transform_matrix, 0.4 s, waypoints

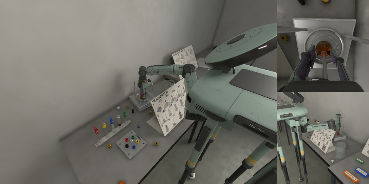R 731 -43 95, 0 1 -100, 98 -18 0, 46. Base. Camera 32 601 862, 61 -51 -61, -67 -74 -4
matrix: 0.185 0.983 0.002 0.731 0.983 -0.185 0.005 -0.043 0.006 0.001 -1.000 0.095; gripper: 0.046
base: 0.000 0.000 0.000

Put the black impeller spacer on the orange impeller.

matrix: 0.185 0.983 0.002 0.731 0.983 -0.185 0.006 -0.043 0.006 0.001 -1.000 0.097; gripper: 0.064
